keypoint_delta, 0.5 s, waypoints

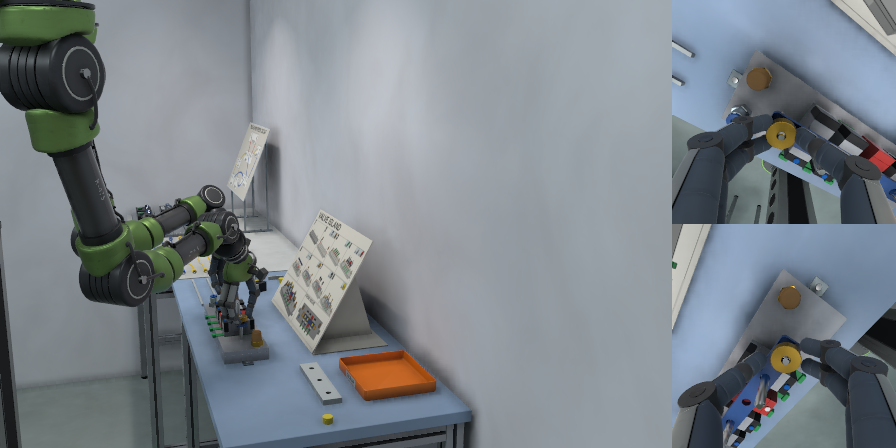R -225 564 1626, 0 100 0, -54 0 -84, 33, tips 0 -26 146, 12 24 146, -12 24 146. L -290 564 1832, 0 100 0, 70 0 -71, 19, tips 0 18 145, 12 -19 146, -12 -18 146. Base. Camera 1453, 0 21 98, 100 0 0

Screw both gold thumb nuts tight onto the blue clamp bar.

R501500500495500489506500511t500507499i500496500m500496500 L502500501512500510483499492t500504500i500496500m500496500 B500500500
